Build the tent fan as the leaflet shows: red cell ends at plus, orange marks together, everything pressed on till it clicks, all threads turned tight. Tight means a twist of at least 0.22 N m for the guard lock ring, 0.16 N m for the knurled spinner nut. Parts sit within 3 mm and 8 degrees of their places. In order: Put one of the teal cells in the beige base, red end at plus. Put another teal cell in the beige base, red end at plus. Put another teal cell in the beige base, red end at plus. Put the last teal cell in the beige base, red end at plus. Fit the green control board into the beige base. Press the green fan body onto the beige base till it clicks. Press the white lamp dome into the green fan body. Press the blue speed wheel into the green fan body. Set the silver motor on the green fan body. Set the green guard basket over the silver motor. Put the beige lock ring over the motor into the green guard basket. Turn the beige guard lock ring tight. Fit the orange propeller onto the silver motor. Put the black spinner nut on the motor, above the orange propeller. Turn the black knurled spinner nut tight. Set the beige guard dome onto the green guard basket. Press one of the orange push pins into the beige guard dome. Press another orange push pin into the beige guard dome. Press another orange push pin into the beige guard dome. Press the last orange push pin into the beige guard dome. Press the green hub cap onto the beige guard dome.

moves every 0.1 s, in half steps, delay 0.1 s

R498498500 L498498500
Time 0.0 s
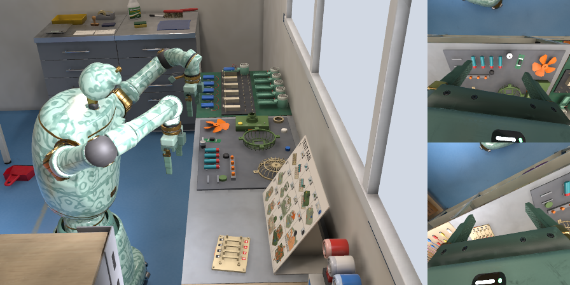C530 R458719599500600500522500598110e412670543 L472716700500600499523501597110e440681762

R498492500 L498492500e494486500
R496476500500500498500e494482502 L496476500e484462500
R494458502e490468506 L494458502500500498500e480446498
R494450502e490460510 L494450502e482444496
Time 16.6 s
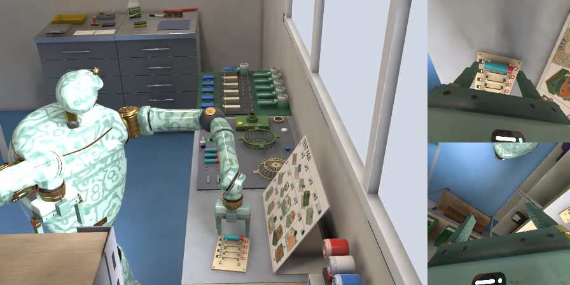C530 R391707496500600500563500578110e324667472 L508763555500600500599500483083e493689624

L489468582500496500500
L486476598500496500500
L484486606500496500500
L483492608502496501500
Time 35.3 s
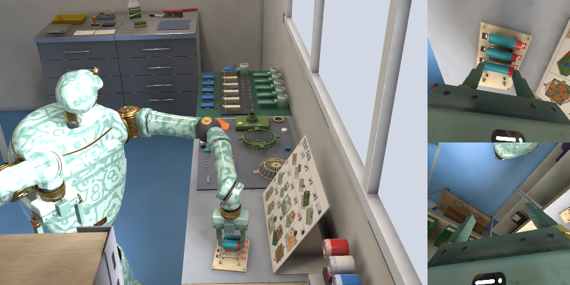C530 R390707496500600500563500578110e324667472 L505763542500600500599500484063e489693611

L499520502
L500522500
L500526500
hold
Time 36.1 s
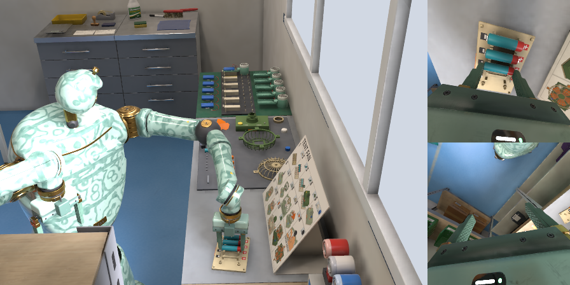C530 R390707496500600500563500578110e324667472 L505766542500600500599500484063e489695610

L498492499
hold
hold
hold
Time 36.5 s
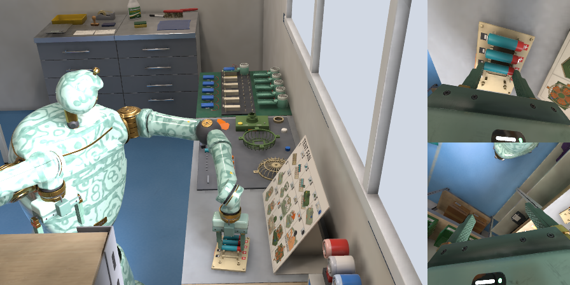C530 R391707496500600500563500578110e324667472 L505766541500600500599500484063e489694610

L499496502
L499496502500500500520
hold
hold
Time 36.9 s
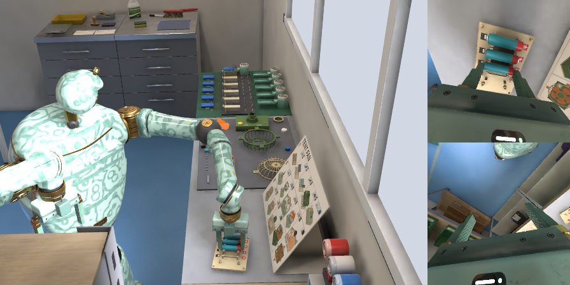C530 R391707496500600500563500578110e324667472 L505765542500600500599500484078e489694610

hold
L500498500
L499486502
L500474508
L495466536500498500500
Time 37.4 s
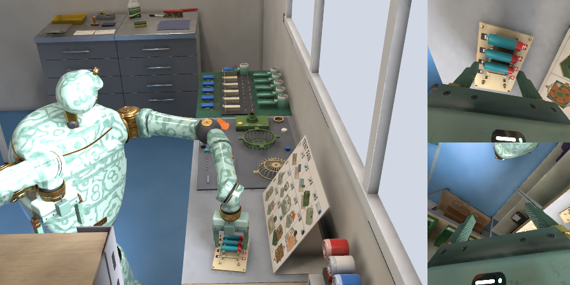C530 R391707496500600500563500578110e324667472 L505764542500600500599500484083e489693611

L492464567
L491472591500498500500
L488484605500496500500
L489492610
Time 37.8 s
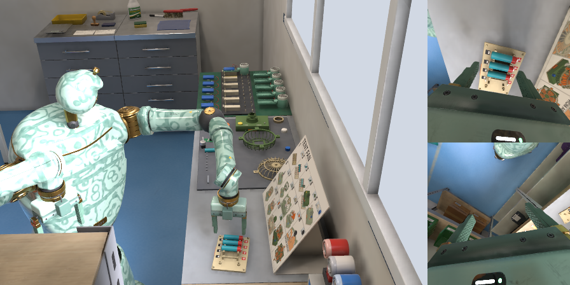C530 R390707496500600500563500578110e324667472 L504757554500600500599499485083e493688625

L489494610501496503500
L487494609
L487496611502496501500e483498608
L489496612e475502607
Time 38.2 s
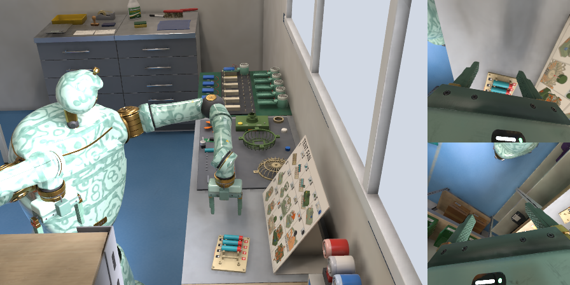C530 R390707496500600500563500578110e324667472 L502756577500600499599499488083e493687648

L489496610501496503500e468510605
L487496609
L487498611502498501500
L489500612502496501500
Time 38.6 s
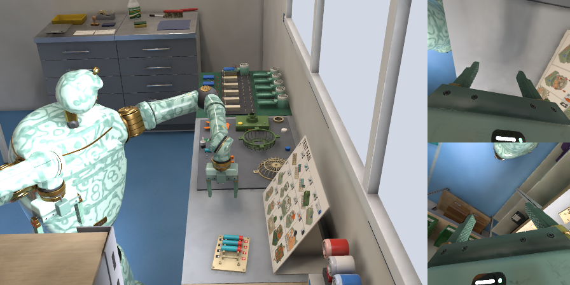C530 R390707496500600500563500578110e324667472 L499755601500600499600500491083e486689671

L489500610
L487498609502496501500
L487498609
L489500610502496501500
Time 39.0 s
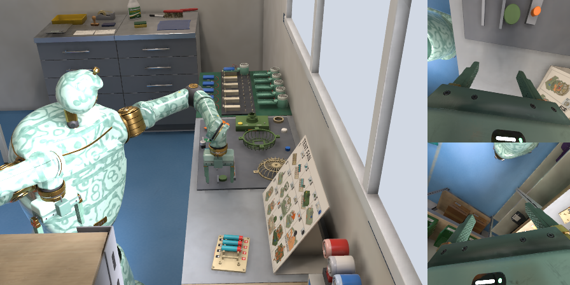C530 R390707496500600500563500578110e324667472 L497755624501600499600499493083e471696692

L489502612e408548562
L489502612502496501500
L489502610
L489502610502496501500
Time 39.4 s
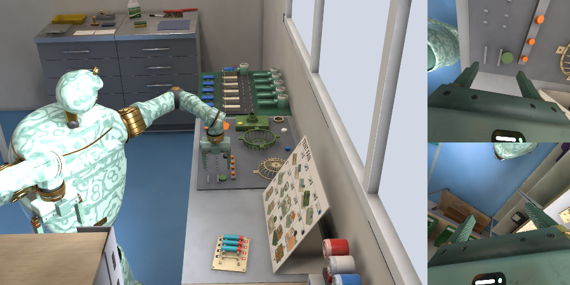C530 R390707496500600500563500578110e324667472 L495755648501600499600499495083e451706706

L489502612e418532523
L489502612502496501500e421530518
L489504612e434524509
L489506612504496501500e442522505
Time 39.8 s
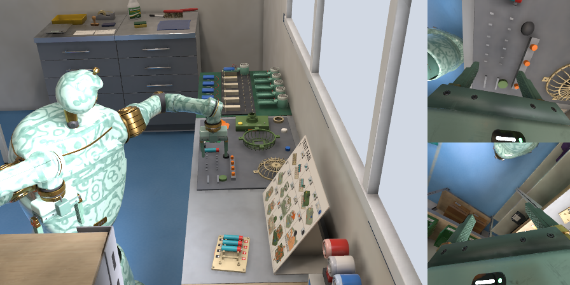C530 R390707496500600500563500578110e324667472 L492755671501600499600499498083e433712712

L489508610e449524501
L489514603502498501500e459524498
L489520589502496501500e470526495
L492524558e483526493
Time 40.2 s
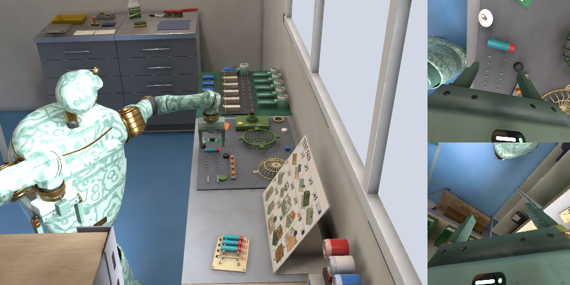C530 R390707496500600500563500578110e324667472 L490757694500600499600500500083e422718712

L497524530e492522493
L498516512e497514495
L499506504
hold
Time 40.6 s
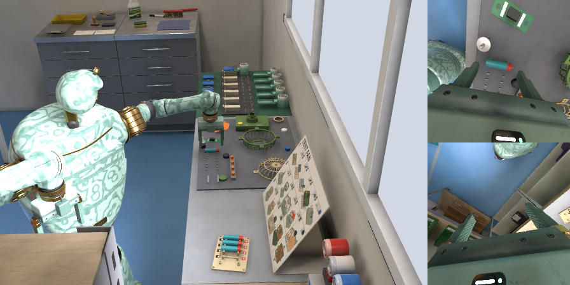C530 R390707496500600500563500578110e324667472 L489762702500600500600500501083e419722711

hold
L500510500500502500500
L500520500
L500524500500502500500
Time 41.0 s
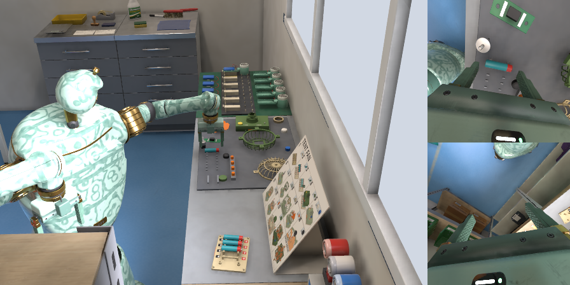C530 R390707496500600500563500578110e324667472 L489764702500600500600500500083e419723710

L500522500
L501512498
hold
L500500500
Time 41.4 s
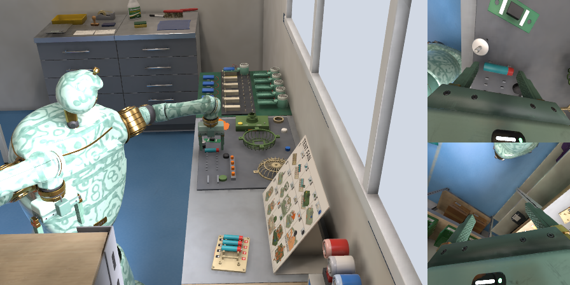C530 R390707496500600500563500578110e324667472 L489767702500600500600500500083e419726709

hold
L500500500500500500460
L500498500500500500460
L500498500500500500460
L500498500500500500490
L500498500500500500490
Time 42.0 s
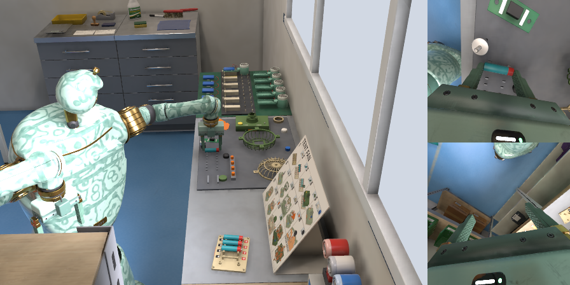C530 R390707496500600500563500578110e324667472 L490767702500600500600500500063e419726709

L499486502500500500490e502498501
L499472497
L502458473
L504450445500502500500
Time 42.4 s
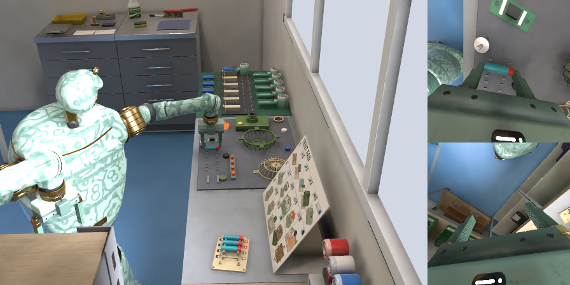C530 R390707496500600500563500578110e324667472 L490763701500600500600500500063e419724710

L506458418e531462509
L507470404498504499500
L509480396
L508488394497502501500e559468497
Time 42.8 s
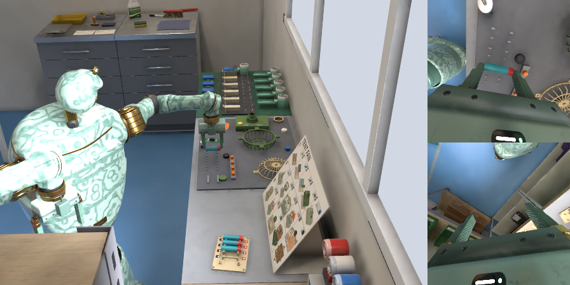C530 R390707496500600500563500578110e324666472 L491755683501600501600499498063e425715712

L508490392497502501500e568476490
L508492392498504499500e574478483
L510490394e580472477
L510492394498502499500
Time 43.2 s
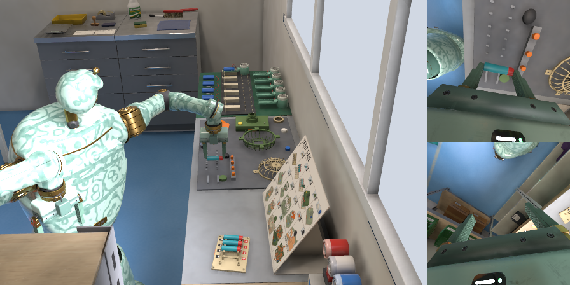C530 R390707496500600500563500578110e324667472 L493753660500600501600500495063e440709710

L510492392498504499500
L508494392
L508494392498502499500
L510494392498502499500
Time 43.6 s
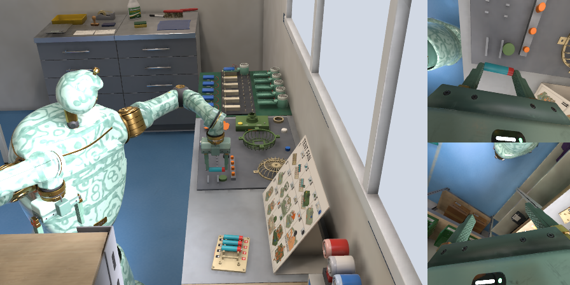C530 R390707496500600500563500578110e324667472 L495752636500600501600500494063e459701702

L510494394498504499500
L510494394
L510494392498502499500e568464408
L510496392498504499500e560462401
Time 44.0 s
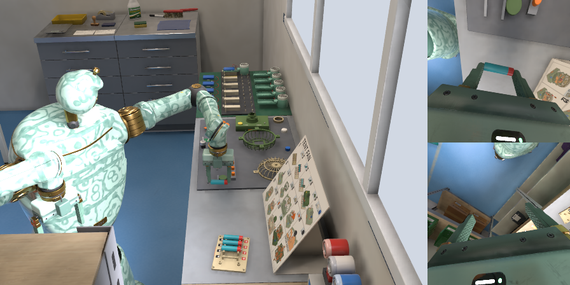C530 R390707496500600500563500578110e324667472 L497751613500600500600500491063e477694686

L512496393
L512498393499502497500
L510498392498502499500
L510498392498504499500
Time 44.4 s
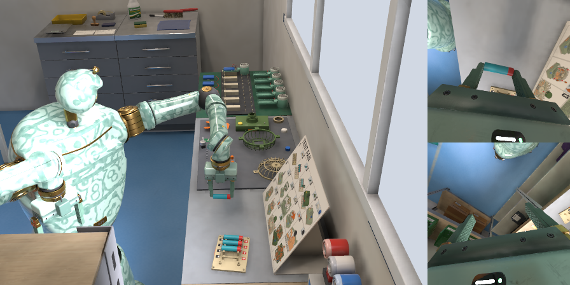C530 R390707496500600500563500578110e324666472 L499751590500600501599500489063e489687664

L513498391
L513500391499502497500
L510502392499502497500
L510502392499504497500
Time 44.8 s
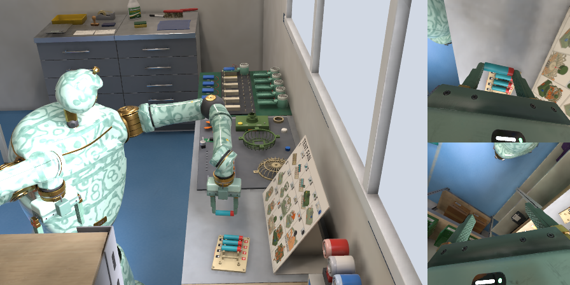C530 R390707496500600500563500578110e324666472 L501751567499600501599501487063e493685640

L512506393
L512512395499502497500
L511522405497502497500
L510530421497504497500
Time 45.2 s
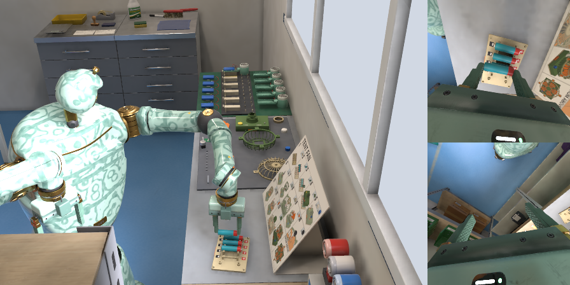C530 R390707496500600500563500578110e324666472 L503754544499600501599501485063e491688617

L508530452
L506524481
L505514497
L504506501
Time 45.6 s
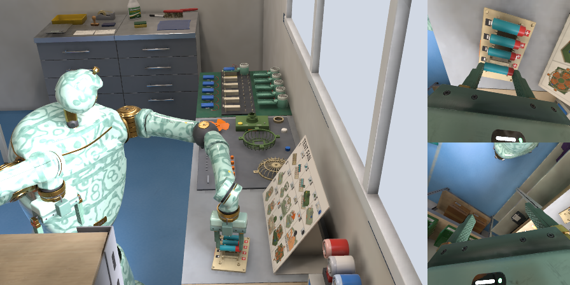C530 R390707496500600500563500578110e324666472 L504760535500600500599500484063e487694605

L502502501
hold
hold
hold
L498504499e501496496
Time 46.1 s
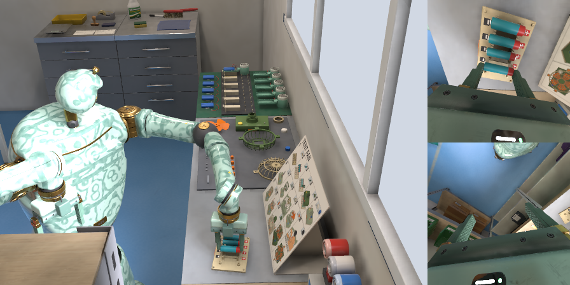C530 R390707496500600500563500578110e324666472 L504761535500600500599500484063e487694605

L498512499
L498518499
L499518502
L499518502
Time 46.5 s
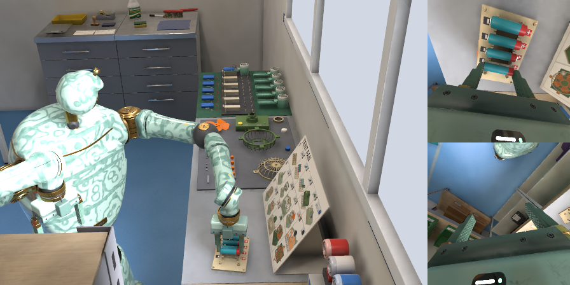C530 R391707496500600500563500578110e324667472 L504763535500600500599500484063e487695604

L499518502
L499520502
L499524502
hold
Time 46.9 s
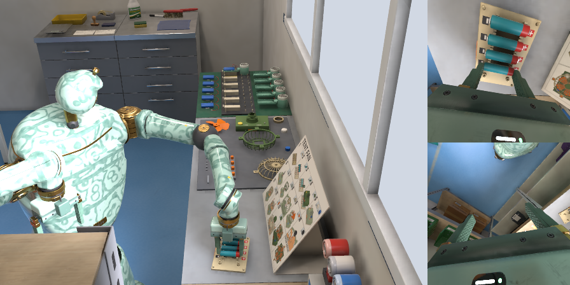C530 R390707496500600500563500578110e324667472 L504766535501600500599499484063e487697604

hold
L499510502
L499504502
L500498500
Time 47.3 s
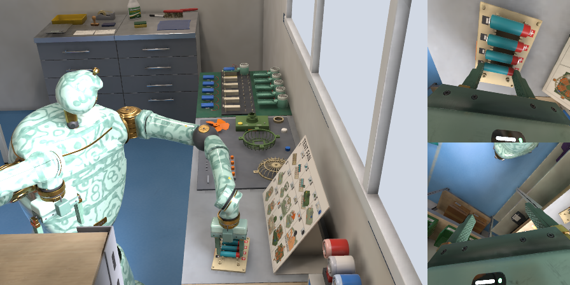C530 R390707496500600500563500578110e324667472 L504766535500600500599500484063e487697604

L500492500500498500500
L500490500
L497492501500500500500
hold
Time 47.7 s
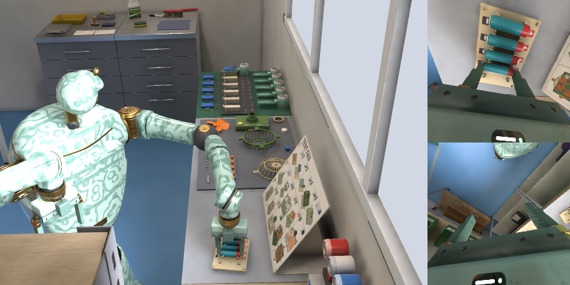C530 R391707496500600500563500578110e324667472 L504765535500600500599500485063e487696604

hold
L500498500500500500517
hold
hold
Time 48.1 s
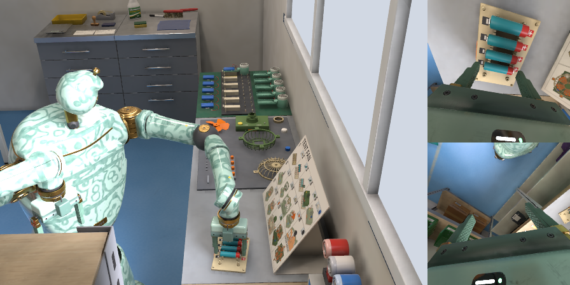C530 R390707496500600500563500578110e324667472 L504765535500600500599500484080e487696604

hold
L499498502
L499486504
L500470508
L498458535
L494454567
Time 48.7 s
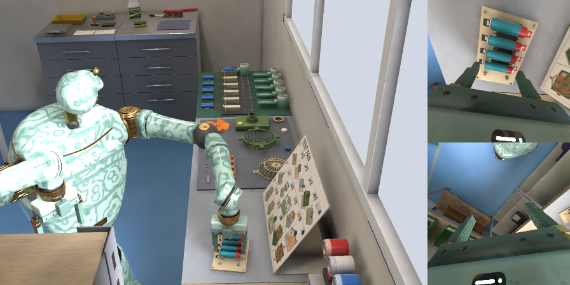C530 R390707496500600500563500578110e324667472 L504762536500600500599500484080e487694605

L493460592
L493468605e521466603
L492474608
L491478610501500503500
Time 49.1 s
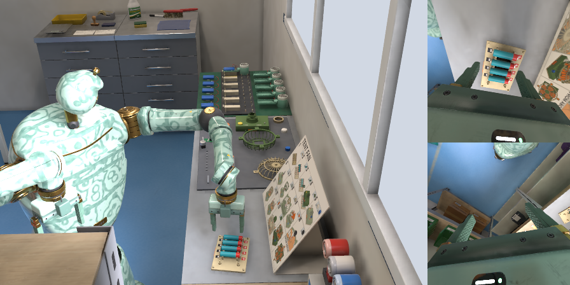C530 R391707496500600500563500578110e324667472 L503754553501600499599499484080e492687624

L490480612
L491480612
L491482612
L491482612
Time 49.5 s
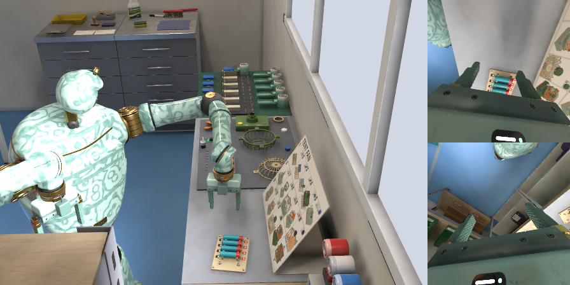C530 R391707496500600500563500578110e324667472 L501749577501600499599499484080e492685648

L491484612
L491486612
L490486612
L492486613502502501500
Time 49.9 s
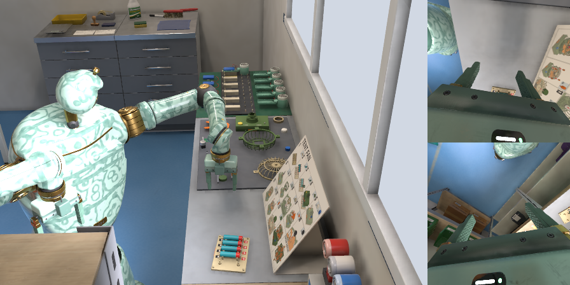C530 R390707496500600500563500578110e324667472 L499746601500600499599499484080e485687672

L493488611
L490492612
L490492612
L491494612
